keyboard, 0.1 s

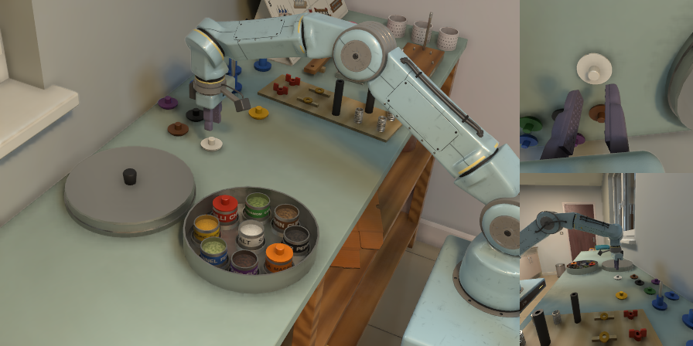R -66 846 1322, 1 100 0, -45 0 -90, 26. Camera 920, 3 59 80, 100 -5 0

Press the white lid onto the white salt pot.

> f8 w1
